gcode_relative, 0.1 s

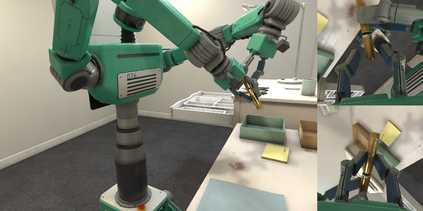R 576 -58 249, 52 57 -64, -76 -4 -64, 17. L 550 -16 291, -33 -18 -93, -48 -82 33, 39. Base. Camera 700 -732 387, -55 80 -24, 83 56 -4

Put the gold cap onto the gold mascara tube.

T1 G91 G1 X0.0 Y0.0 Z0.0 A0.0 B0.0 C0.0 S0.0
T2 G91 G1 X-0.1 Y-0.3 Z-0.3 A-0.4 B-0.9 C0.2 S39.1
